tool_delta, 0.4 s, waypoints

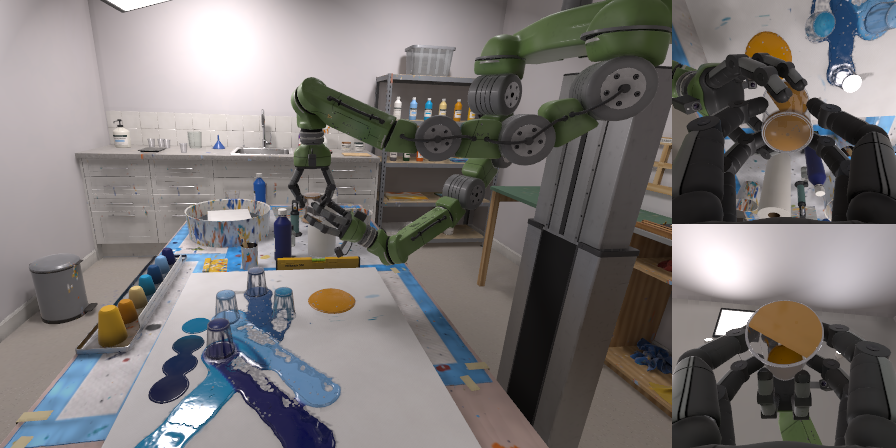R -51 257 924, -88 -46 -6, 3 6 -100, 45, tips 18 -30 146, 18 31 146, -18 30 146, -18 -28 146. L -50 237 924, 4 100 6, -100 4 -3, 36, tips 19 29 146, 18 -23 146, -18 -20 146, -18 26 146. Base. Camera 559, 1 31 95, 100 -3 0

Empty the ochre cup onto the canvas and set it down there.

R499500498500500500505t500497500i500503500m500503500r500497500 L500500500500500500485t500495499i500508498m500508498r500492498 B500500500
